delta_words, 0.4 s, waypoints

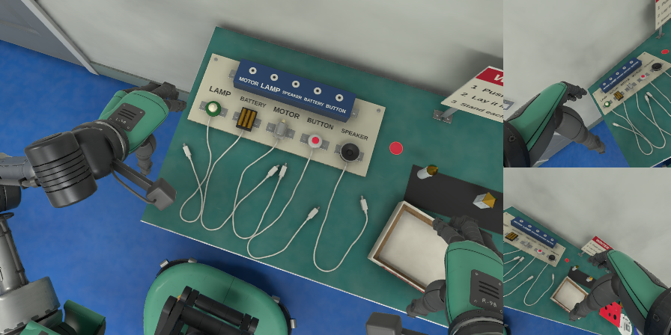R 223 537 -29, 0 100 0, 40 0 91, 96, tips 15 -12 123, 21 106 124, 4 106 125, -13 107 122, -28 104 102. L -146 608 166, 0 100 0, -41 0 -91, 96, tips 15 12 123, 21 -106 124, 4 -106 125, -13 -107 122, -28 -104 102. Base. Camera 994, -1 98 19, 100 1 0

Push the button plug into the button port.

R right 0 tipaway 0 L right 0 tipaway 0 B513413546
